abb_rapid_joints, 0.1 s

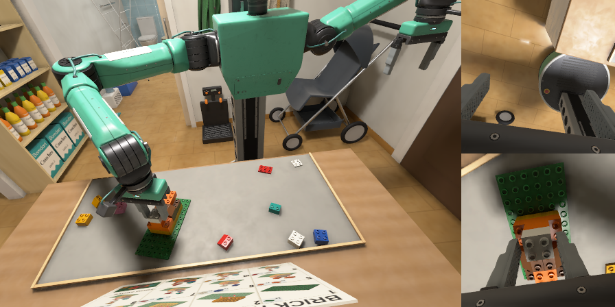R joints 96 63 -105 95 -88 79 51, 592 -425 91, 1 1 -100, -34 -94 -1, 42. L joints -7 116 25 125 -59 88 -138, 399 369 319, 0 0 -100, 0 -100 0, 110. Torso joints 611. Base. Camera 954 -251 567, -76 9 -65, 17 98 -7
T_ROB_R: MoveAbsJ [95.8,63.5,-105.2,95.3,-88.1,79.1,50.9], vmax, fine, tool0;
T_ROB_R: g_MoveTo 42.3;
T_ROB_L: MoveAbsJ [-7.1,115.8,25.3,125.5,-59.3,88.2,-137.6], vmax, fine, tool0;
T_ROB_L: g_MoveTo 110.0;
Set_torso [611.5];
Set_base [0.0,0.0,0.0];

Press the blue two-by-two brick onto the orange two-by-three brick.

T_ROB_R: MoveAbsJ [95.9,63.6,-105.2,95.6,-88.3,79.1,51.1], vmax, fine, tool0;
T_ROB_L: MoveAbsJ [-6.9,115.7,25.3,125.6,-59.3,88.3,-137.5], vmax, fine, tool0;
